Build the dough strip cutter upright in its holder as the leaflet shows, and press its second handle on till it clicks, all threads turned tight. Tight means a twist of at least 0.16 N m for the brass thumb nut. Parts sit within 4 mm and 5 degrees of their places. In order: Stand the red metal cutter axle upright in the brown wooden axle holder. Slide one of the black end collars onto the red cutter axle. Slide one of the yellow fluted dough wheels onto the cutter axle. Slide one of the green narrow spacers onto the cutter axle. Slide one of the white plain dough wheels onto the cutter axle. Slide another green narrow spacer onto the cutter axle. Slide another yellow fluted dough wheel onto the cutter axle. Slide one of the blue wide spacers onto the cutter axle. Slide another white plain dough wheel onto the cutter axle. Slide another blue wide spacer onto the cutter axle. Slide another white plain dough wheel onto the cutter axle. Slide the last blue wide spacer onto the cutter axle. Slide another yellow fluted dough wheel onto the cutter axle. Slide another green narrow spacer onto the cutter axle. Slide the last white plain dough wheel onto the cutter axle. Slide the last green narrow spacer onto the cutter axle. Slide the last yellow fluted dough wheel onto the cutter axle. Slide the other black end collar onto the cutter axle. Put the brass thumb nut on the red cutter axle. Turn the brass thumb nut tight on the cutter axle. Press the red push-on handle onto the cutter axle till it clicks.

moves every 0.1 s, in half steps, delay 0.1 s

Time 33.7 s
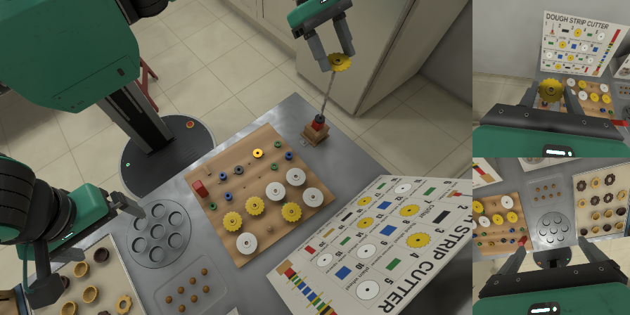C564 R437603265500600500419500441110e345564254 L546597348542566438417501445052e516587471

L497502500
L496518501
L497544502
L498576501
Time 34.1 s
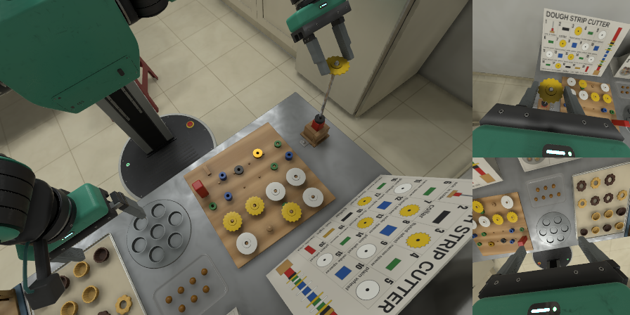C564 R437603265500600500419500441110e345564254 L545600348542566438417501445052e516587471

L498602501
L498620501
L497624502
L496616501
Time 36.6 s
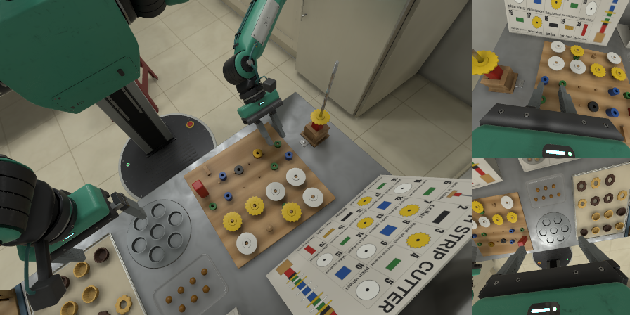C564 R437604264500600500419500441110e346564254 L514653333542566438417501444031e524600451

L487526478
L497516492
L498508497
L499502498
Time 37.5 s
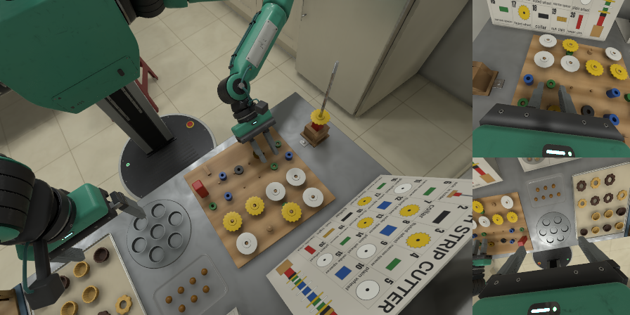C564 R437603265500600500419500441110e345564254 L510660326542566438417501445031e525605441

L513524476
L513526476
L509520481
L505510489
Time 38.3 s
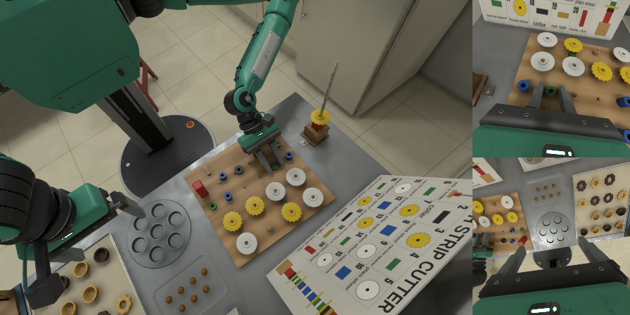C564 R437603265500600500419500441110e345564254 L514666320542566438417501444031e526608437

hold
hold
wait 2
L497474500
L498446501
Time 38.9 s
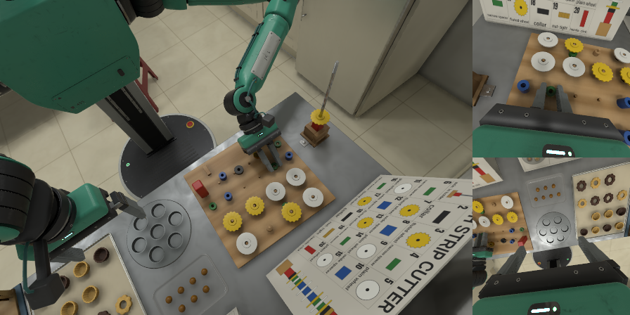C564 R437603265500600500419500441110e345564254 L514665320543566439417501444021e526608436

L509418509
L520394518
L532380529
L540378536
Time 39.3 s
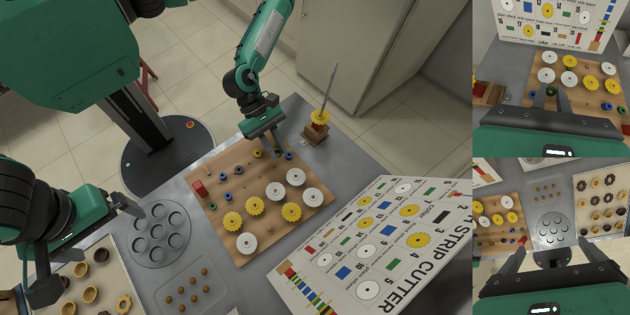C564 R437603265500600500419500441110e345564254 L517646323543566439417501444021e526601441

L543376536
L543376536
L544376538
L544376538
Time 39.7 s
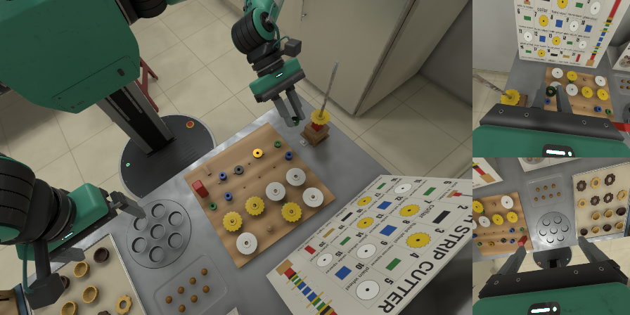C564 R437603265500600500419500441110e345564254 L527619332543567439417501444021e523591454

L544378538e488472528
L545386539
L556414549
L562448554
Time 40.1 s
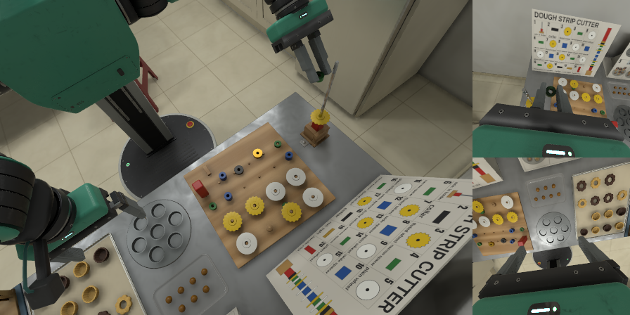C564 R437603265500600500419500441110e345563254 L537594341542567439417501444021e521585461

L548488540
L521516519
L505516507
L498504501
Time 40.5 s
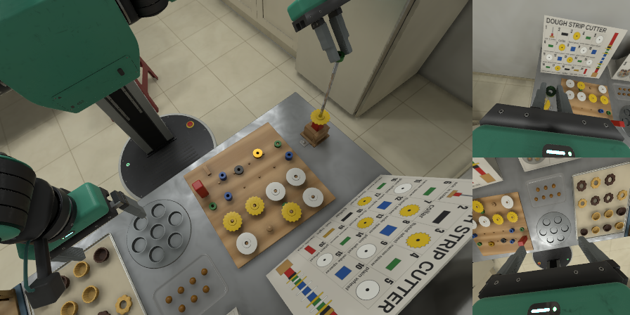C564 R437603265500600500419500441110e345564254 L546593348542567439417501444021e517586468

hold
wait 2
L497502500
L497508500
L498510501
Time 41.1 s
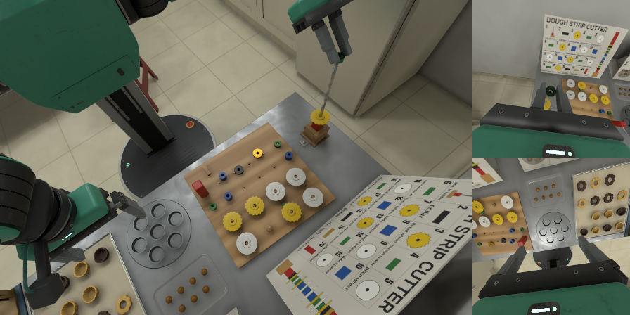C564 R437603265500600500419500441110e345564254 L546593348543567439417501444021e517586469

L497506502
hold
L497498500
hold
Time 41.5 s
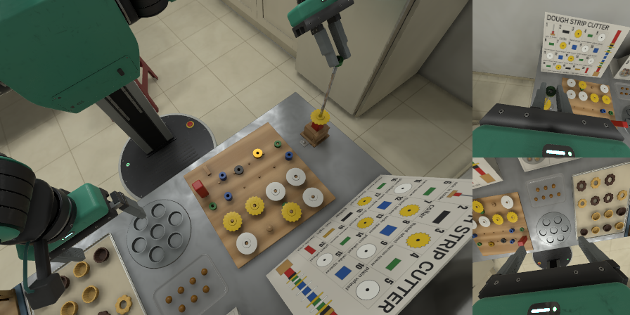C564 R437603265500600500419500441110e345563254 L546595348543567439417501444021e517587469

hold
L496518501
L496544501
L498574501
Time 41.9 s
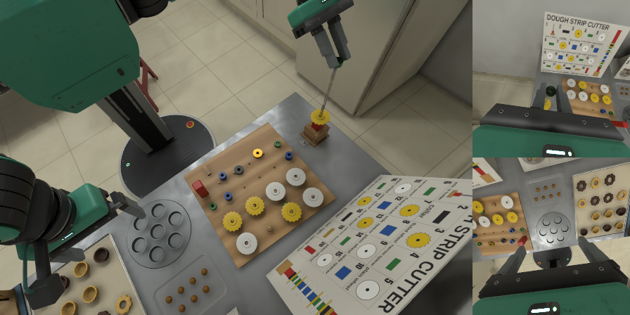C564 R437603265500600500419500441110e345563254 L546597348543567439417501444021e516587470

L498598501
L498614501
L497620502
L497614502
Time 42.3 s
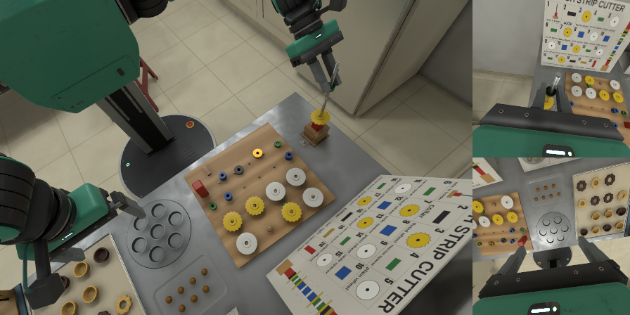C564 R437603265500600500419500441110e345564254 L546618347543567439417501444021e515589473

L497598502
L496570501
L496538501
L497518502
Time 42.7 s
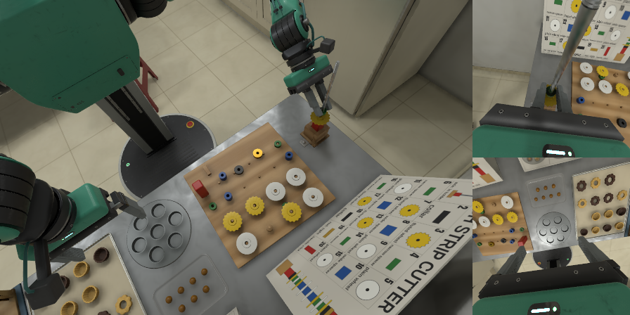C564 R437603265500600500419500441110e345564254 L546639347543567439417501444021e515591473

L498506501500500500510
hold
hold
hold
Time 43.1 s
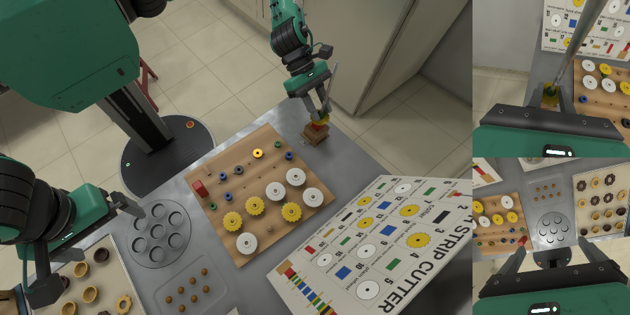C564 R437603265500600500419500441110e345564254 L546642348542567439417501444031e515591472

hold
hold
L489484512
L477470526
L454464542
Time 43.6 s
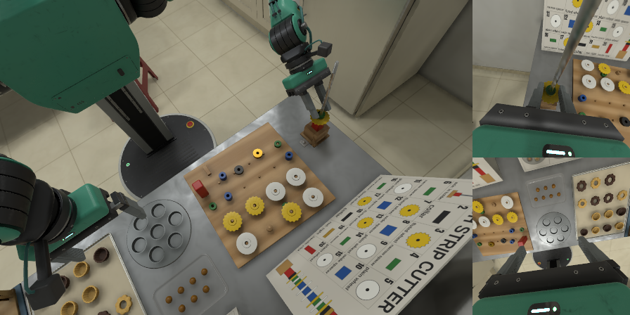C564 R437604265500600500419500441110e345564254 L545640349542567439417501444031e514591473

L434470542500500500532
L438490495
L455512439
L481524401e563524395
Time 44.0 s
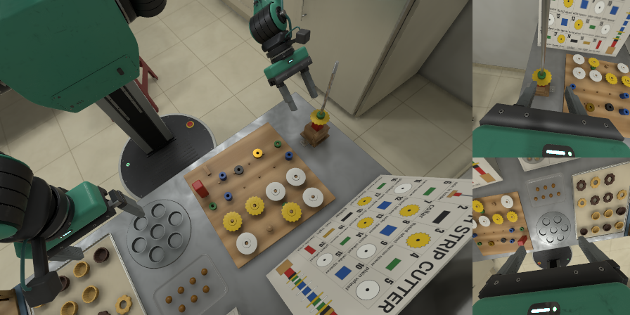C564 R437603265500600500419500441110e345564254 L533637352543566438417501444063e511589479

L503526386e560522380
L509520381e551522371
L509524384e540524372
L507528385
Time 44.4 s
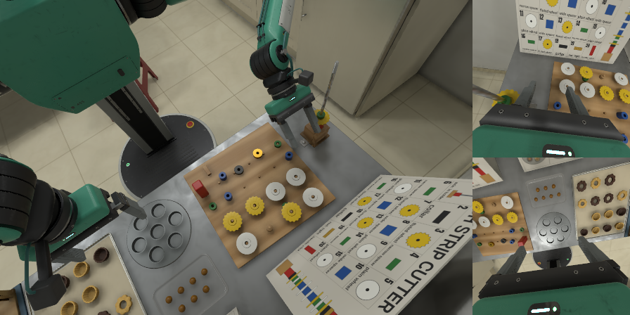C564 R437604265500600500419500441110e346564254 L534642326543567439417501444063e523594454

L504536392
L499550408
L493558434
L494546463
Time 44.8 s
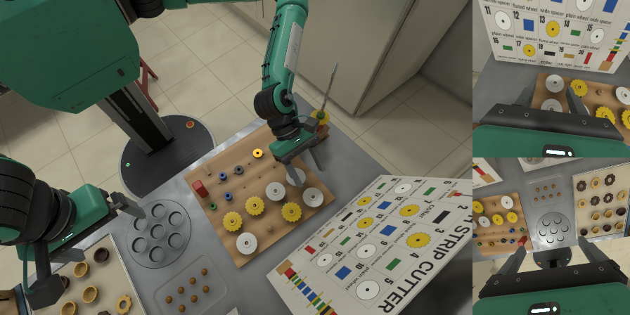C564 R437604264500600500419500441110e345564254 L535652304543567439417501444063e528600430

L500530486
L499516496
L499508498
L499502498
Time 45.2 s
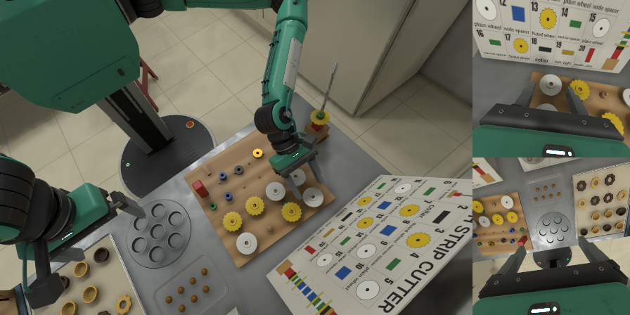C564 R437603265500600500419500441110e345563254 L535658300543566439417501444063e527604423

hold
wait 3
L498498501
L500498503
hold
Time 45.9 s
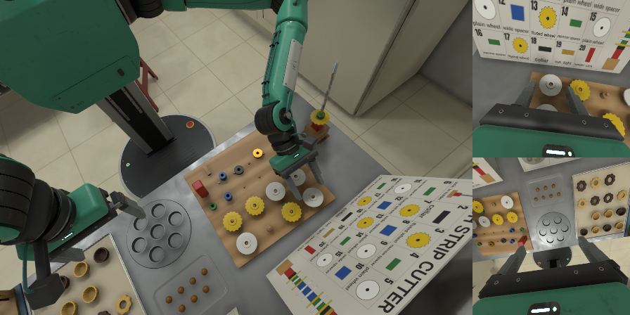C564 R437603265500600500419500441110e345564254 L535659300543566439417501444063e527604423

hold
hold
L505508489
L512520482
L512522482
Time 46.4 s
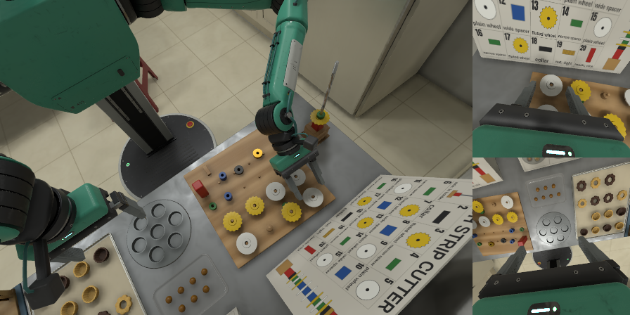C564 R437603265500600500419500441110e345564254 L536659299543566439417501444063e527605422

L507516485499502498500
L503508490
hold
hold
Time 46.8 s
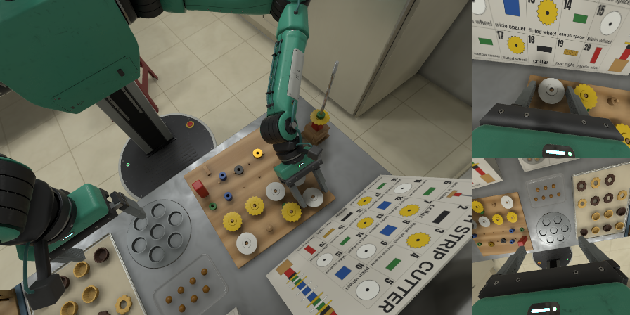C564 R437604265500600500419500441110e345564254 L538664296543566438417502444063e527607419

L498498501500500500460
L498498501500500500460
L498498501500500500460
L497498500500500500490
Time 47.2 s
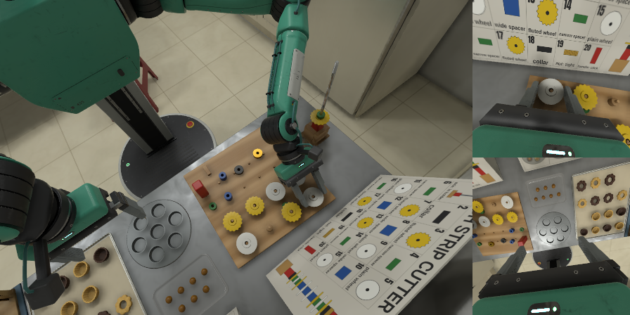C564 R437603265500600500419500441110e345564254 L539664296542566438417502445053e527607419

L497498500500500500490
L497498500500500500490
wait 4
L498478501
L500454503
L498426511
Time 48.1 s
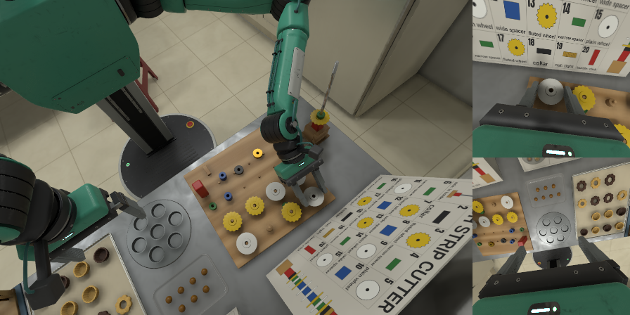C564 R437604265500600500419500441110e345564254 L538661296542566438417501445052e527606419

L494406523
L493396542
L490394556e502452555
L489392561e499452557
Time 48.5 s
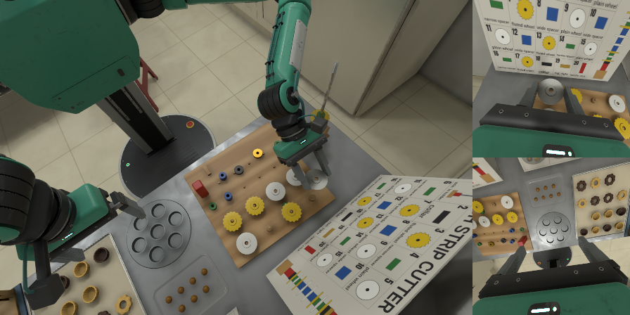C564 R437603265500600500419500441110e345564254 L537641303542566438417501444052e528598426

L490392563
L489394561
L489394561
L489392561
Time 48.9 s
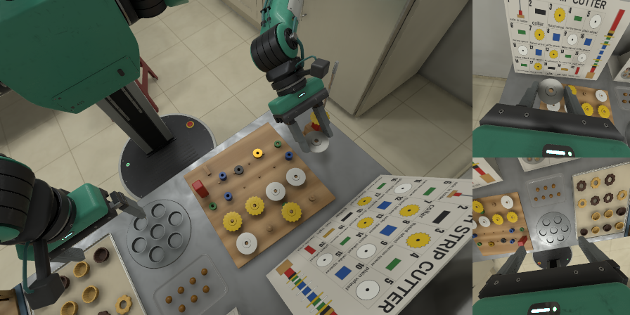C564 R437603265500600500419500441110e345564254 L535618317542566438417501444052e527589440

L490392563
L490394563
L496398564
L522420573
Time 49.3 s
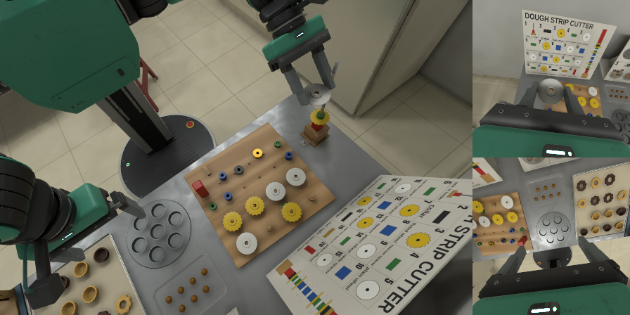C564 R437603265500600500419500441110e345564254 L533595331542566438417501444052e524584452

L546452580
L557494567
L555526550
L532536524
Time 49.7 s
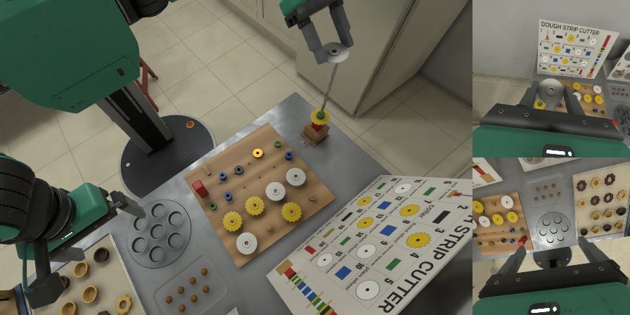C564 R437603265500600500419500441110e345564254 L543589346542566438417501445052e519585465

L507530507
L497516500
hold
L497498502499500498500
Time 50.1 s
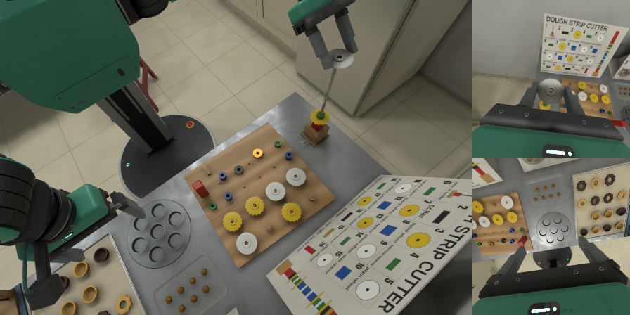C564 R437604264500600500419500441110e345564254 L546594348542567438417501444052e517586469

hold
hold
L497496500
hold
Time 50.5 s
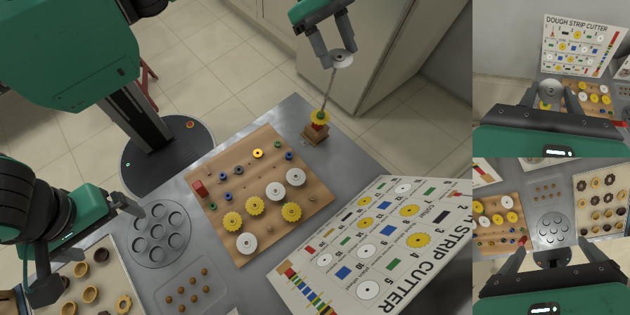C564 R437603265500600500419500441110e345564254 L546594348543566438417501444052e516586470

L496496498
hold
hold
hold
L497500500
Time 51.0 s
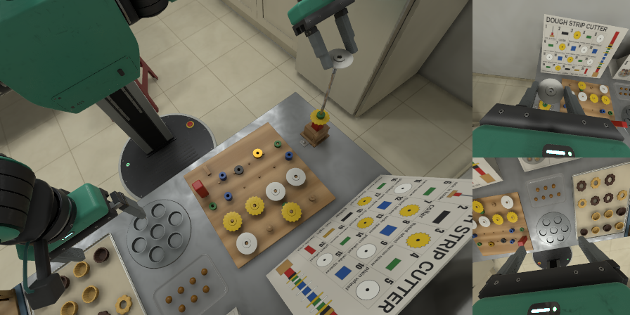C564 R437603265500600500419500441110e345564254 L546594348543566438417501444052e517586470

L497504500
L496508501
L497508502501500502500
L497504502
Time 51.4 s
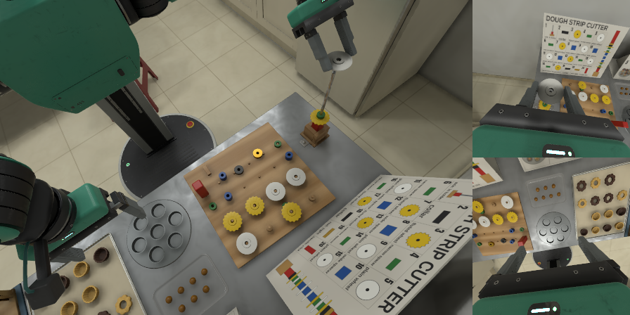C564 R437603265500600500419500441110e345564254 L546596348542566438417501444052e516587470

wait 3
L497498500
hold
L497500500
hold
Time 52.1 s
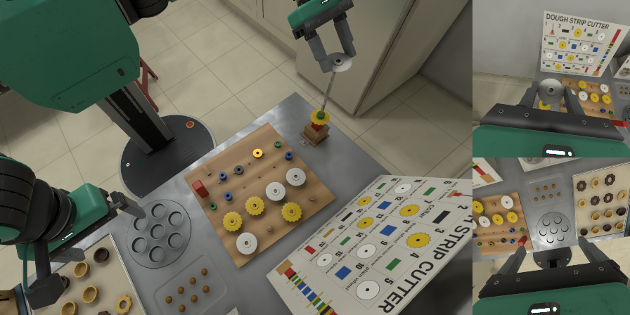C564 R437603265500600500419500441110e345564254 L546597348542567438417501444052e516587470

L497498502
hold
hold
L497518500
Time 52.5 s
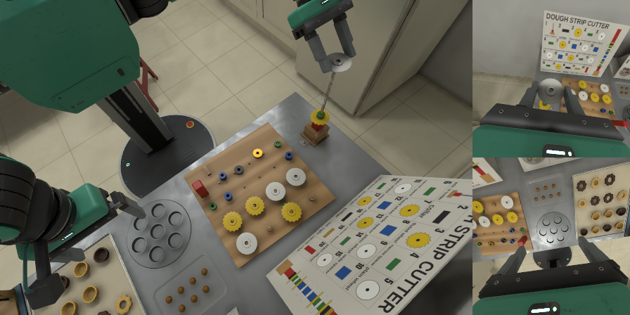C564 R437603265500600500419500441110e345564254 L546597348542567438417501444052e516587470

L497542500
L498568501
L497592502
L496610501
